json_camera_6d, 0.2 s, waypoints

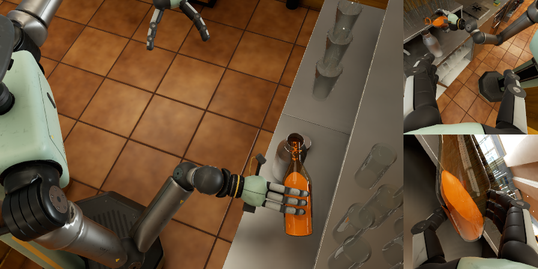R 245 167 1098, 98 22 2, 2 2 -100, 67, tips 0 -49 145, 23 35 146, 0 35 147, -23 35 147. L -63 -252 1132, 18 98 11, -98 19 -8, 126, tips 0 76 145, 23 -74 147, 0 -74 147, -23 -74 147. Camera 2117, -3 -50 -87
{"right": {"position": [0.245, 0.167, 1.098], "rotation": [0.217, -0.976, -0.017, 0.017, 0.022, -1.000], "gripper": 0.067, "thumb": [0.000, -0.049, 0.145], "index": [0.023, 0.035, 0.146], "middle": [0.000, 0.035, 0.147], "ring": [-0.023, 0.035, 0.147]}, "left": {"position": [-0.063, -0.252, 1.132], "rotation": [0.097, 0.098, -0.990, -0.978, 0.193, -0.077], "gripper": 0.126, "thumb": [0.000, 0.076, 0.145], "index": [0.023, -0.074, 0.147], "middle": [0.000, -0.074, 0.147], "ring": [-0.023, -0.074, 0.147]}}

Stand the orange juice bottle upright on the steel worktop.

{"right": {"position": [0.241, 0.173, 1.099], "rotation": [0.196, -0.967, -0.162, 0.058, 0.176, -0.983], "gripper": 0.052, "thumb": [0.000, -0.022, 0.141], "index": [0.023, 0.024, 0.144], "middle": [0.000, 0.024, 0.145], "ring": [-0.023, 0.024, 0.145]}, "left": {"position": [-0.064, -0.253, 1.131], "rotation": [0.096, 0.098, -0.990, -0.978, 0.193, -0.076], "gripper": 0.126, "thumb": [0.000, 0.076, 0.145], "index": [0.023, -0.074, 0.147], "middle": [0.000, -0.074, 0.147], "ring": [-0.023, -0.074, 0.147]}}
